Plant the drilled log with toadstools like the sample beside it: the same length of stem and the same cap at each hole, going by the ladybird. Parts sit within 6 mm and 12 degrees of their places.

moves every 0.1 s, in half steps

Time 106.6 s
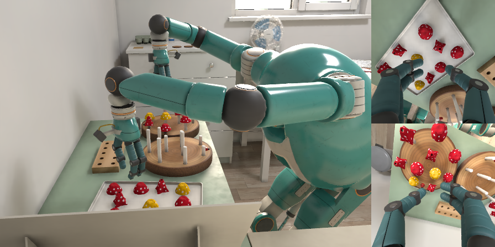C522 R473583556501600498542498409028t500477646i512522646m488522646e515542615 L459607433500600499435501576043t500532645i512473646m488473646e527554401

R427494618503544500500 L481528499t500498500i500498500m500498500
R429496616503542500500 L484520499
R430500614502538501500 L488514499
R433502609502534501500e498500499 L493510500
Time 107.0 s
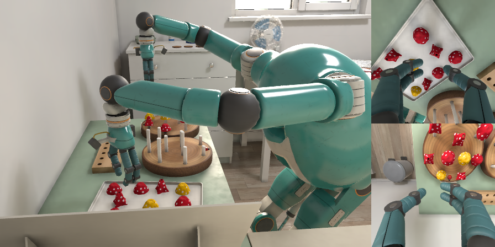C522 R458581582501600499512499401028t500477646i512522646m488522646e519543618 L456612433500600499435501576041t500530645i512472646m488472646e525556404

R438506598503528500500e487502491 L493512500
R452506572502518501500e487504491 L491512499
R470506543502508501500 L490510500
R485502519
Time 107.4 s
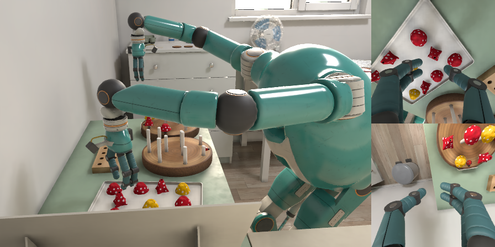C522 R448583598501600499497499400028t500477646i512522646m488522646e517543617 L454614433500600499435501576042t500530645i512471646m488471646e524557406

hold
L500500500
hold
L500504500t500496500i500504500m500504500
